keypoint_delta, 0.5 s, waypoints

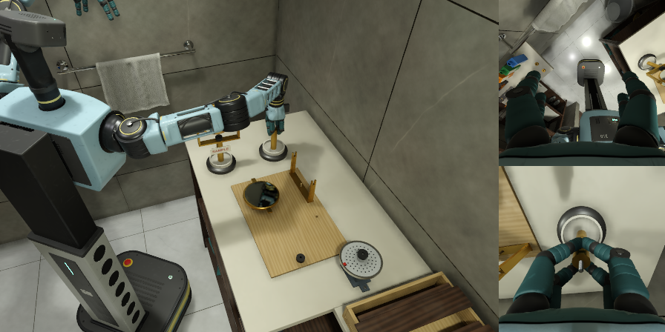R 90 875 1085, 0 100 0, -21 0 98, 0, tips 19 -4 130, 19 5 130, -19 5 131, -19 -4 130. L -543 472 1264, 0 100 0, 94 0 -33, 112, tips 19 66 131, 19 -66 131, -19 -66 131, -19 66 131. Base. Camera 986, -1 70 71, 100 1 0

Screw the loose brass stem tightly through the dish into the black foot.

R500500500494500499506500500t500525484i500463471m500463470r500537470 L500500499 B500500500
